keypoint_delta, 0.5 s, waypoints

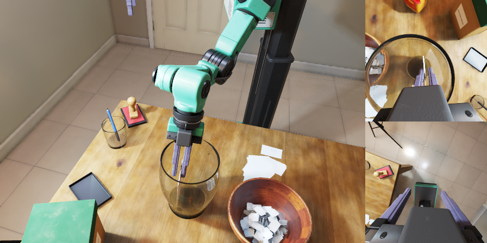R -185 399 1043, 0 100 0, 0 0 100, 80. L -1 563 408, -12 95 -29, -99 -8 13, 11. Camera 1455, 1 69 72, 100 -1 0

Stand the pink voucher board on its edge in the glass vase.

R500500500 L505463500462488505460498505
